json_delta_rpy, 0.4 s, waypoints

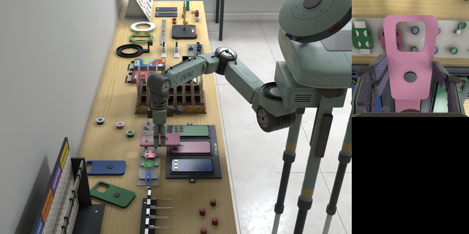R 663 -69 69, 2 0 -100, 2 -100 0, 78. Base. Camera 591 1365 1120, 0 -83 -55, -100 0 -1

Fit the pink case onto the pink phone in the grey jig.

{"arm": {"position": {"x": -110.3, "y": 3.2, "z": -9.4}, "rotation": {"roll": 0.0, "pitch": 0.7, "yaw": -1.3}, "grip": 0.57}, "base": {"forward": 0.0, "left": -0.2, "turn_left": 0.0}}
